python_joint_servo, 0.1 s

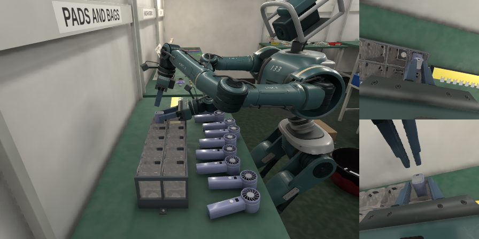R joints 94 -2 -109 91 18 -87 109, 573 83 961, 97 0 -25, 0 -100 0, 43. L joints 95 18 -75 73 75 -97 52, 591 84 1019, 30 0 -95, -1 -100 0, 13. Torso joints 322. Base. Camera 483 903 1351, 2 -89 -45, -100 -1 -2
right.servo_j([1.643, -0.030, -1.910, 1.590, 0.316, -1.511, 1.909])
right.gripper.move(0.043)
left.servo_j([1.661, 0.323, -1.313, 1.278, 1.317, -1.685, 0.904])
left.gripper.move(0.013)
torso.move(0.322)
base.move(0.000, 0.000, 0.000)

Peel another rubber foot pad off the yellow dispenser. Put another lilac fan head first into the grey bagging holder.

right.servo_j([1.668, -0.002, -1.873, 1.718, 0.365, -1.603, 1.910])
right.gripper.move(0.050)
left.servo_j([1.665, 0.321, -1.312, 1.275, 1.319, -1.688, 0.903])
torso.move(0.320)
